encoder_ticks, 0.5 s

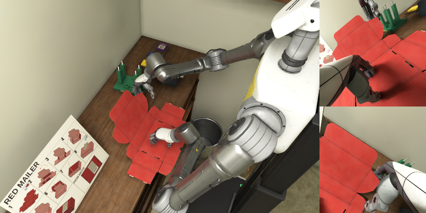R joints 34 24 -46 103 28 -92 58, 593 -80 963, -30 6 -95, 95 3 -30, 66, tips 12 10 134, 25 93 135, 6 92 135, -11 92 131. L joints 24 31 -86 110 -17 -83 98, 424 59 839, 7 0 -100, -100 -3 -7, 51, tips 13 -16 134, 25 -84 135, 7 -84 135, -11 -86 131. Torso joints 901. Base. Camera 155 700 2014, 26 -56 -79, -90 -44 2
2440,2320,1522,3218,2366,1006,2713,66,12,10,134,25,93,135,6,92,135,-11,92,131,2318,2402,1065,3302,1858,1104,3159,51,13,-16,134,25,-84,135,7,-84,135,-11,-86,131,901,0,0,2048

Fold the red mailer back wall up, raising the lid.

2339,2361,1474,3466,2228,926,2790,65,12,10,134,26,90,136,6,91,135,-11,92,131,2324,2401,1077,3298,1909,1112,3144,52,14,-17,134,25,-85,135,7,-86,136,-11,-85,131,901,0,0,2048
